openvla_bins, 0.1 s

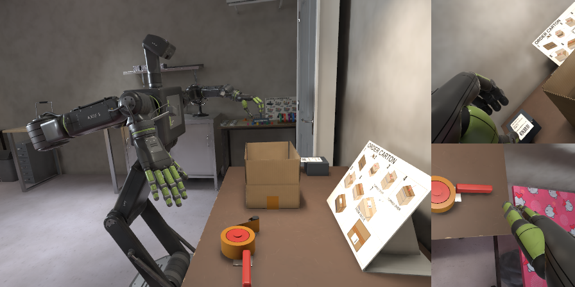R -154 112 700, -15 87 47, 67 44 -60, 29, tips 56 104 74, 27 144 97, 4 153 102, -18 145 97, -40 123 85. L 219 -168 1409, 45 89 -4, -71 38 60, 40, tips 15 -20 124, 21 -75 125, 4 -74 125, -12 -74 122, -27 -75 109. Base. Camera 528, -7 -97 -23

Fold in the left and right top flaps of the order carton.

138 121 132 127 115 123 78 128 128 128 128 128 128 128 128 128 128 128 128 128 128 128 131 131 126 129 130 130 89 128 126 128 128 130 128 128 131 128 128 131 128 128 131 128 128 128 128
